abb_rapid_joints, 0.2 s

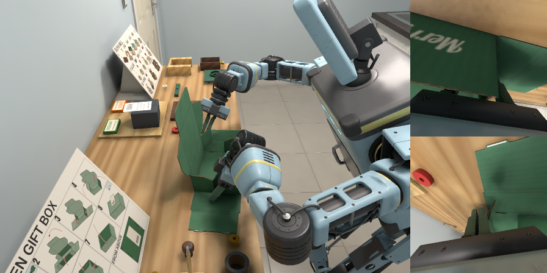R joints 95 61 -65 115 77 -64 -31, 541 -232 51, 42 39 -82, -91 20 -37, 4. L joints 108 27 -86 115 52 -88 80, 514 55 18, 49 -7 -87, 13 99 0, 59. Torso joints 388. Base. Camera 521 815 729, 2 -83 -56, -100 1 -4
T_ROB_R: MoveAbsJ [94.9,61.1,-64.8,115.1,76.8,-63.8,-31.4], vmax, fine, tool0;
T_ROB_R: g_MoveTo 3.7;
T_ROB_L: MoveAbsJ [108.1,26.8,-86.3,115.0,52.1,-87.5,79.9], vmax, fine, tool0;
T_ROB_L: g_MoveTo 59.2;
Set_torso [387.7];
Set_base [0.0,0.0,0.0];

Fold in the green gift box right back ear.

T_ROB_R: MoveAbsJ [99.7,55.6,-67.4,118.6,70.9,-73.9,-22.1], vmax, fine, tool0;
T_ROB_R: g_MoveTo 6.9;
T_ROB_L: MoveAbsJ [106.4,26.4,-88.0,113.1,50.0,-85.8,79.9], vmax, fine, tool0;
T_ROB_L: g_MoveTo 59.5;
Set_base [0.1,0.1,0.0];
